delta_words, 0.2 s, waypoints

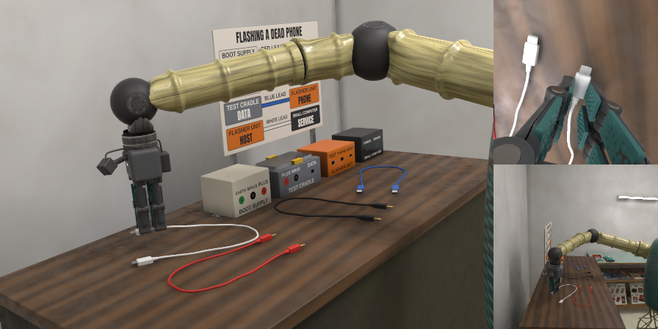R -214 345 1025, 0 100 1, -34 -1 94, 16. Base. Camera 400, -2 24 97, 100 8 0

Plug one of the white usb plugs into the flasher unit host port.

R right 28 up 26 near 2 cw 3 close 16 B500500500
